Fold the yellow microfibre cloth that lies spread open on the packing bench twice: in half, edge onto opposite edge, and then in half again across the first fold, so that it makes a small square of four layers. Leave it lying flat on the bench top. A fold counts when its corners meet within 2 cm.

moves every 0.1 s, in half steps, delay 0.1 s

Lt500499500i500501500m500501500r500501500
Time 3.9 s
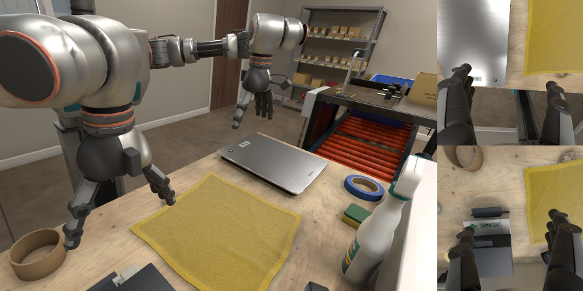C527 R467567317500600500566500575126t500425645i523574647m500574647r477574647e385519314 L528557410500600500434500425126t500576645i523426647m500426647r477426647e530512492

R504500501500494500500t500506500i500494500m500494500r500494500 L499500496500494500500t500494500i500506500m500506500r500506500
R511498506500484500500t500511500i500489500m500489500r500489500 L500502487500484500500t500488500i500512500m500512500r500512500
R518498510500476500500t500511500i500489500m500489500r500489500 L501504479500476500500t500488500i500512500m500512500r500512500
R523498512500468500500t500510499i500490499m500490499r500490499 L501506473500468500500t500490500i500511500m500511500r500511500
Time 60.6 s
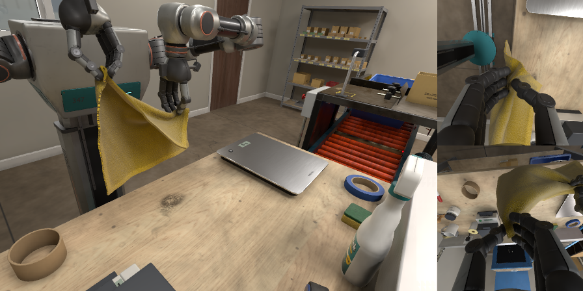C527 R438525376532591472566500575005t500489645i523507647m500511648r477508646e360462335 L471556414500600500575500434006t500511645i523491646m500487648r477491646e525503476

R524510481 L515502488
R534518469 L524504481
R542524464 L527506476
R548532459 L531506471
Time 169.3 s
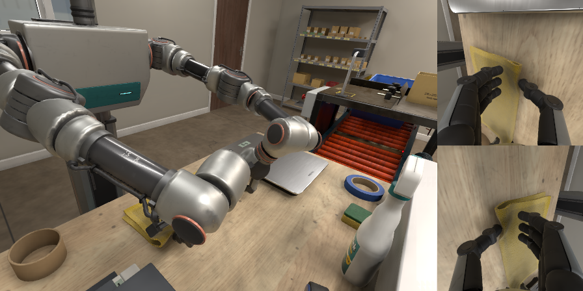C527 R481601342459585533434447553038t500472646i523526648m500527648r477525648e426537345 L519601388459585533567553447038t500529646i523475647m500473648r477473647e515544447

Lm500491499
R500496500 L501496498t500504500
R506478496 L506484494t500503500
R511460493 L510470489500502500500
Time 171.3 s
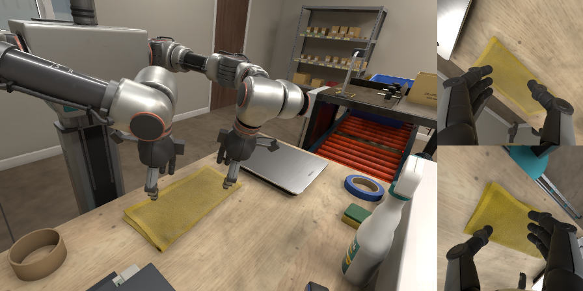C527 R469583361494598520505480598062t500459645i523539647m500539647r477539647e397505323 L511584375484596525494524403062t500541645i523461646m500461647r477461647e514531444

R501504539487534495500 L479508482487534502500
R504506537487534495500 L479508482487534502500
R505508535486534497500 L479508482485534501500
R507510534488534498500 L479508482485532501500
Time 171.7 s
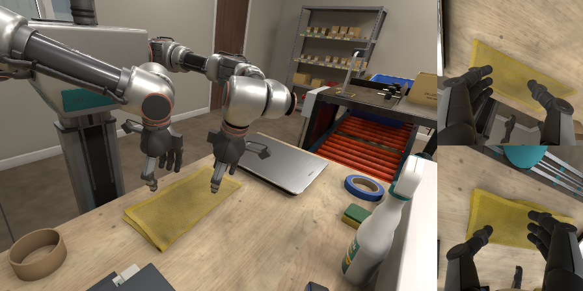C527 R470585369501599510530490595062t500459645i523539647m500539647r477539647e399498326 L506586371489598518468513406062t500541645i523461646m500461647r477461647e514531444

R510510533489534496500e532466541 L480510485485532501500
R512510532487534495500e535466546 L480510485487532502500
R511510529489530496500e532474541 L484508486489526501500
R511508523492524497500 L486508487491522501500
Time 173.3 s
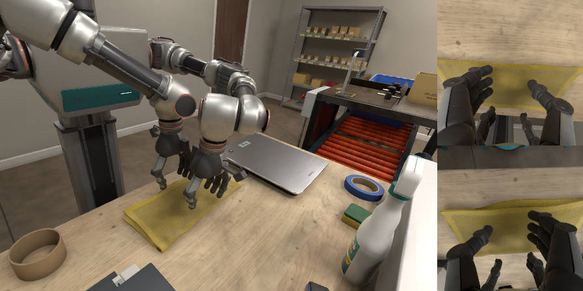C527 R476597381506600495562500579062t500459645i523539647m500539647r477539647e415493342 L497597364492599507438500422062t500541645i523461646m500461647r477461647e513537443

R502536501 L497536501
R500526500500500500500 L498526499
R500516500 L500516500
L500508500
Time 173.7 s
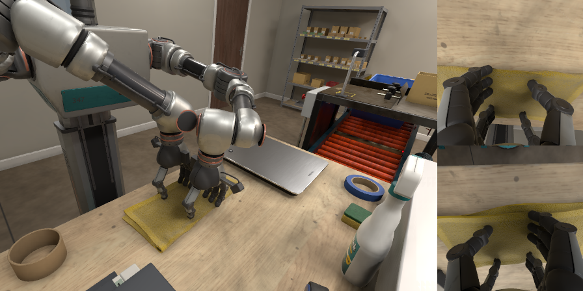C527 R476604381506600496562500579062t500459645i523539647m500539647r477539647e418498343 L497604364492599506438500422062t500541645i523461646m500461647r477461647e512541443

R500506500 L500506500
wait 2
Rt500503500i500497500m500497500r500497500 Lt500497500i500503500m500503500r500503500
Rt500505500i500495500m500495500r500495500 Lt500495500i500505500m500505500r500505500
hold
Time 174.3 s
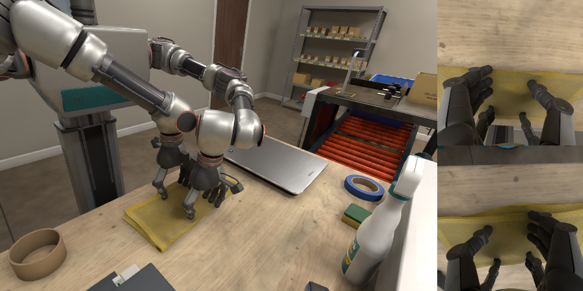C527 R476605381506600496562499579061t500460645i523538646m500538646r477538647e418498342 L497605364492599506438500422061t500540645i523462646m500461646r477462647e512542443

Rt500505500i500495500m500495500r500495500 Lt500495500i500505500m500505500r500505500
Rt500505500i500495500m500495500r500495500 Lt500495500i500505500m500505500r500505500
Rt500505500m500495500r500495500 Lt500495500i500505500m500505500r500505500
Rt500505500i500495501m500495500r500495500 Lt500495500i500505500m500505500r500505500
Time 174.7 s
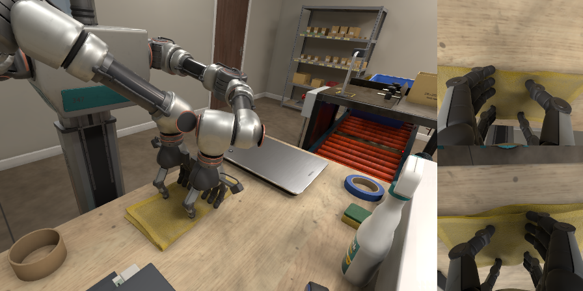C527 R476605381506600496562499579052t500464645i523535646m500534647r477533647e418498342 L496605364492599506438500422052t500536645i523467646m500466646r477467647e512542443

Rt500505500m500495500r500495500 Lt500495500i500505500m500505500r500505500
Rt500505500i500495501m500495500r500495500 Lt500495500i500505500r500505500
Rt500505500i500495500m500495500r500495500 Lt500495500i500505500m500504500r500505500
R499506497t500505500i500495500m500495500r500495500 Lt500495500i500505500m500504500r500505500
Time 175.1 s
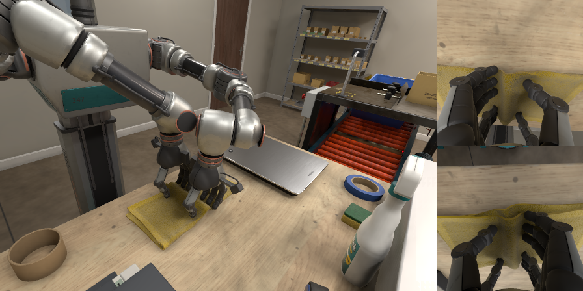C527 R476604381506600496562499579044t500468645i523532647m500529647r477528647e418498342 L496605364492599506438500422044t500532645i523471646m500470646r477472647e512542443

Rt500505500i500495500m500495500r500495500 Lt500494500i500505500m500504500r500505500
Rt500505500i500495500m500495500r500494500 Li500505500m500504500r500505500
Rt500505500i500495500m500495500r500494500 Lt500494500i500505500m500504500r500505500
Rt500505500i500495500m500495500r500494500 Lt500494500i500505500m500504500r500505500
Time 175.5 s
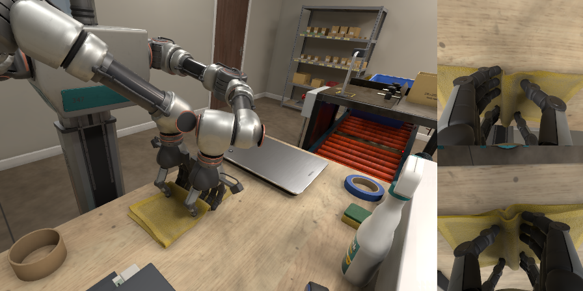C527 R476604381506600496562499579035t500473645i523528646m500525647r477523647e418498342 L496605364492599506438500422035t500527645i523476646m500474646r477476647e512542443

Rt500505500i500495500m500495500r500494500 Lt500494500i500505500m500504500r500505500
Rt500505500m500495500r500494500 Lt500494500i500505500m500504501r500506500
Rt500505500i500496501m500495500r500494500 Lt500494500i500505500m500504501r500506500
Rt500506500i500496501m500495500r500494500 Lt500494499i500505500m500504500r500506499
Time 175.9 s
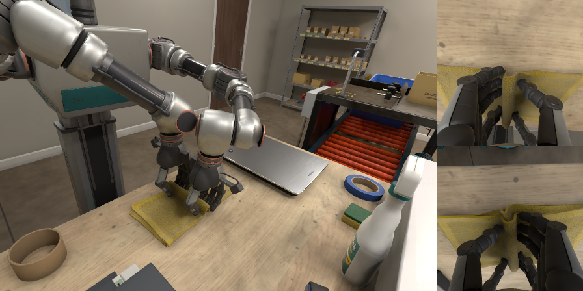C527 R476604381506600496562500579025t500477645i523523646m500520647r477517647e418498342 L496605364492599506438500422025t500522645i523481646m500479646r477482647e512542443

Rt500506500i500496500m500495500r500493499 Lt500494500i500505500m500505500r500506500
Rt500506500i500495500m500495500 Lt500494500i500505500m500505500r500506500
Rt500506500i500495500m500494500 Li500505500m500504500r500505500
Rt500506500m500494500 Lt500494499i500505500m500505500
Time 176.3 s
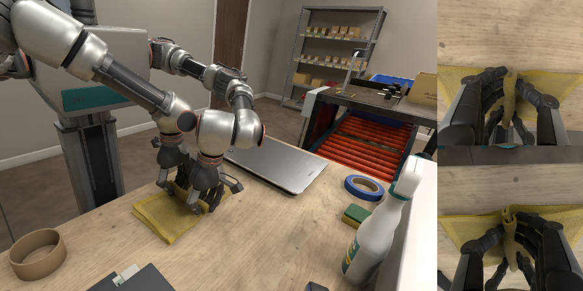C527 R476604381506600496562500579015t500483645i523519646m500515647r477512647e418498342 L496605364492599506438500422015t500517645i523486647m500484646r477487647e512542443

Rt500506500i500496501 Lt500495499m500505500
Rt500505499i500496500 Lm500505500
Rt500502499i500495500 Lt500494498i500503499m500503499r500504499
Ri500495500 Lt500483492i500508496m500508496r500510496
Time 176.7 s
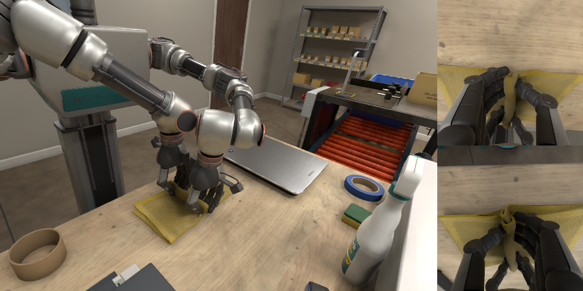C527 R476604381506600496562500579010t500485646i523515647m500513648r477511647e418498343 L496605364492599506438500422011t500515645i523489647m500486647r477489647e512542443

Rt500508497i500498499m500495498r500497499 Lt500475486i500513494m500513494r500515493
Rt500518492i500494497m500490496r500492497 Lt500477488i500511495m500512495r500513494
Rt500526487i500490496m500486494r500488495 Lt500481490i500507497r500510496
Rt500522489i500492497m500487495r500490496 Lt500482491i500505498
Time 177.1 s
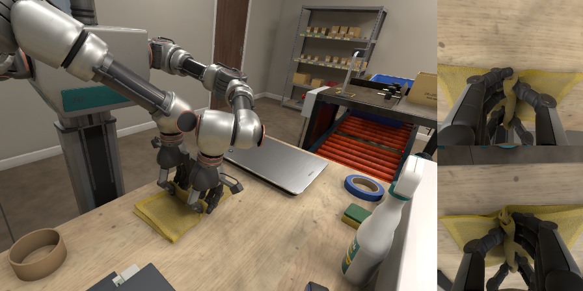C527 R476605381506600495562500579007t500488645i523511645m500512647r477509646e419498343 L496605364492599506438500422006t500510643i523496644m500486646r477493645e512542443

Rt500519490i500495498m500488495
Rt500517492i500497499m500489496r500493497 Lm500511496
Rt500516492i500498499r500494497
Rt500515493m500490497r500495498 Lt500483491r500509496
Rt500514494i500498500
Lt500483492i500504499
Ri500498500
Rt500513494i500499499r500495498 Lr500508497
Rm500491497 Li500504498
Rr500496498 Lt500484492m500510497
Rt500512495i500499500 Lr500508497
Rt500513494r500495498 Lt500485493i500503499
Lr500507497
Rt500514494m500490497 Lt500486493
Lm500509497
Rt500513494 Li500503499
Lt500486494
Rm500491497
Lt500487494
hold
R499502502 L503502499i500502499
R497488501 L503488499t500488494r500506497
R496470499 L501470498
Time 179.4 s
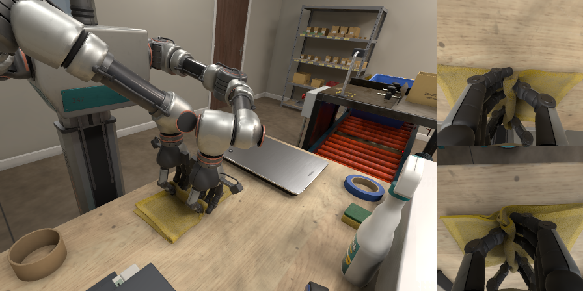C527 R476604380506600495562500579007t500488645i523509645m500513647r477509646e418498343 L496605364492599506438500422007t500511644i523496645m500486646r477492646e512542443

R494448494 L496448492r500506498
R487432487 L491430484
R478424478 L481420474
R471420467r500495498 L474418466
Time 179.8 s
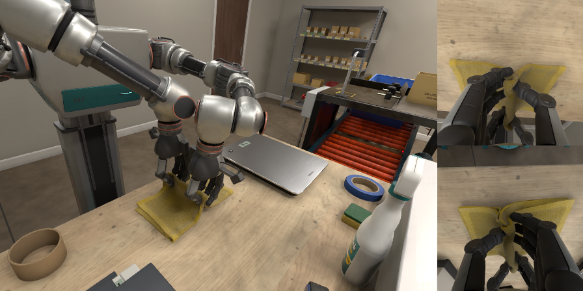C527 R475594379506600495562500579007t500489645i523509645m500513647r477509646e414492341 L495595363492599506438500422007t500511644i523495645m500486646r477492646e511536441

R464422456 L467420455
R461430453 L463426449m500508497
R461442453 L462438451
R464452458 L465450454
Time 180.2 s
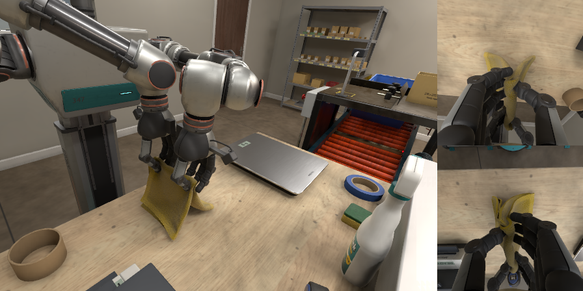C527 R468577370506600496562500579007t500489645i523509645m500513647r477509646e400483334 L488578354492599507438500422007t500511644i523495645m500486646r477492646e504527432

R472464465 L473462463
R479474474t500512494 L478472471
R488486485 L489484482t500489495
hold
